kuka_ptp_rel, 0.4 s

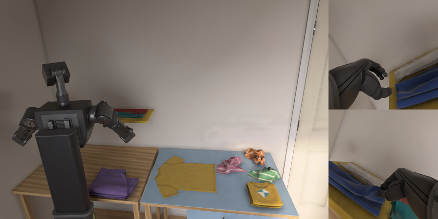R joints 34 19 -37 117 5 -71 53, 575 -33 1228, 44 33 -83, 89 -3 46, 0, tips 12 34 105, 17 42 105, 3 39 105, -11 38 102, -23 40 92. L joints 28 41 -18 111 28 -53 36, 620 240 1237, 52 -24 -82, -85 -4 -53, 27, tips 13 -19 104, 20 -59 105, 6 -59 105, -8 -34 55, -18 -33 50. Torso joints 939. Base. Camera -1212 -596 1906, 93 2 -36, 1 -100 -5

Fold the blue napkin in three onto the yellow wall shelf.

R: PTP_REL {A1 1.41, A2 -0.55, A3 -1.67, A4 0.30, A5 -5.47, A6 0.00, A7 1.05}
L: PTP_REL {A1 -0.10, A2 -0.04, A3 -0.01, A4 -0.04, A5 -0.08, A6 0.12, A7 0.00}
SET_torso({t1 0.9})
